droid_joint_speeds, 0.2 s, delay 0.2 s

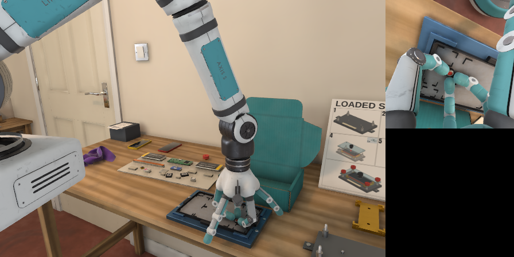R joints 45 47 109 1 24 -92, 404 -344 18, 0 0 -100, 70 72 0, 13, tips 0 -15 132, 109 -36 133, 8 12 132, -9 11 132, -108 -35 133. Torso joints 742. Base. Camera -210 -449 442, 91 32 -27, 32 -95 -4

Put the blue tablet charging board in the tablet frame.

[0.01, -0.03, -0.02, 0.00, 0.05, -0.01, 0.91, 0.000, 0.000, 0.000, 0.010, -0.005, -0.005, 0.005, 0.004, 0.005, 0.000, 0.000, 0.000, -0.012, -0.001, -0.007, 0.000, 0.000, 0.000, 0.00]
